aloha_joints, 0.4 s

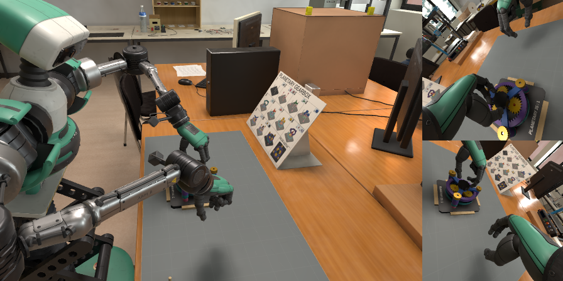R joints 125 78 -114 118 97 -48 -8, 501 -231 861, 0 1 -100, 70 71 0, 33, tips 14 23 124, 24 71 125, 7 71 125, -10 40 66, -22 39 59. L joints 112 42 -103 119 64 -53 50, 494 12 842, 0 0 -100, -79 61 0, 27, tips 21 -22 123, 22 -76 126, 5 -50 116, -11 -43 56, -22 -42 51. Torso joints 157. Base. Camera 402 -784 1377, 16 86 -49, 99 -17 2
[1.961, 0.729, -1.804, 2.074, 1.118, -0.929, 0.873, 0.28, 0.021, -0.022, 0.123, 0.022, -0.076, 0.126, 0.005, -0.050, 0.116, -0.011, -0.043, 0.056, -0.022, -0.042, 0.051, 2.178, 1.356, -1.992, 2.060, 1.697, -0.833, -0.139, 0.34, 0.014, 0.023, 0.124, 0.024, 0.071, 0.125, 0.007, 0.071, 0.125, -0.010, 0.040, 0.066, -0.022, 0.039, 0.059, 0.157, 0.000, 0.000, 0.000]

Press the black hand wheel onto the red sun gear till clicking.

[2.042, 0.979, -1.832, 2.169, 1.234, -0.903, 0.686, 0.54, 0.016, -0.014, 0.124, 0.024, -0.081, 0.125, 0.006, -0.078, 0.125, -0.010, -0.040, 0.064, -0.021, -0.040, 0.058, 2.235, 1.354, -2.050, 2.061, 1.709, -0.824, -0.143, 0.34, 0.014, 0.023, 0.124, 0.024, 0.071, 0.125, 0.006, 0.071, 0.125, -0.010, 0.040, 0.065, -0.021, 0.039, 0.060, 0.156, 0.000, 0.000, 0.001]
